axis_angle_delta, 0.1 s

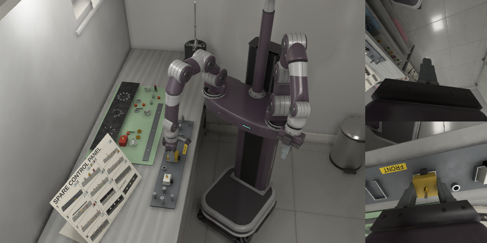R 393 -205 865, -1 -1 -100, 88 48 -1, 51. L 289 331 1143, 22 0 -98, 0 100 0, 0. Base. Camera 1307 664 2309, -55 -47 -69, -63 78 -3

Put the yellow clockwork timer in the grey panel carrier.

right position: 0.0 0.0 -0.4; gripper: 4.1
left position: 0.0 0.0 0.0; rotation: -0.22 -0.98 -0.03 0.1
base: 0.0 0.0 0.0
